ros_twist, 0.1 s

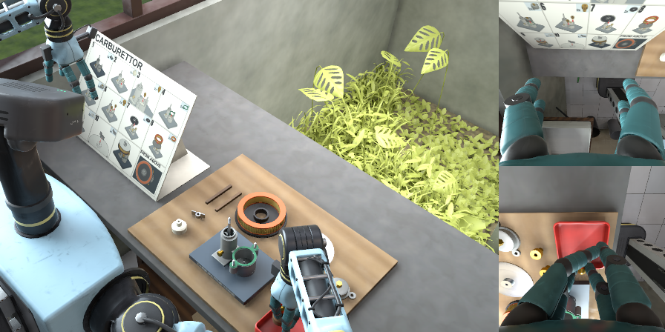R 370 -275 84, 0 0 -100, -100 1 0, 0, tips 19 18 125, 19 29 141, -19 12 140, -19 -13 140. L 371 432 274, 0 0 -100, 0 -100 0, 112, tips 19 66 131, 19 -66 131, -19 -66 131, -19 66 131. Base. Camera -143 -593 1054, 55 48 -69, 69 -73 4

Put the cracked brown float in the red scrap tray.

right_twist: {linear: {x: -0.002, y: 0.005, z: -0.041}, angular: {x: 0.00, y: 0.00, z: 0.00}}
right_gripper: {position: 0.000}
right_thumb: {thumb_x: 0.000, thumb_y: 0.000, thumb_z: 0.000}
right_index: {index_x: 0.000, index_y: 0.000, index_z: 0.000}
right_middle: {middle_x: 0.000, middle_y: 0.000, middle_z: 0.000}
right_ring: {ring_x: 0.000, ring_y: 0.013, ring_z: -0.003}
left_twist: {linear: {x: 0.000, y: 0.000, z: 0.000}, angular: {x: 0.00, y: 0.00, z: 0.00}}
left_gripper: {position: 0.112}
left_thumb: {thumb_x: 0.000, thumb_y: 0.000, thumb_z: 0.000}
left_index: {index_x: 0.000, index_y: 0.000, index_z: 0.000}
left_middle: {middle_x: 0.000, middle_y: 0.000, middle_z: 0.000}
left_ring: {ring_x: 0.000, ring_y: 0.000, ring_z: 0.000}
cmd_vel: {linear: {x: 0.000, y: 0.000}, angular: {z: 0.00}}
